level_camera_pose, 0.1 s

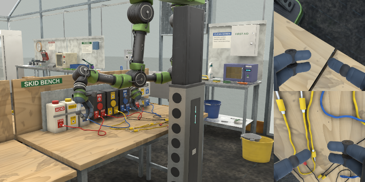R 3 424 1787, 8 99 14, -58 -7 81, 27, tips 0 -23 130, 12 21 130, -12 22 131. L -248 341 1247, 25 97 -7, -26 0 -97, 27, tips 0 23 130, 12 -22 131, -12 -21 131. Base. Camera 546, 0 16 99, 100 0 0
R501606697508599514442493581027t500500500i500500500m500500500 L438585562525597493474500403027t500500500i500500500m500500500 B500500500

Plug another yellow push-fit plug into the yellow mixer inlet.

Ri500501500m500501500 B496481488
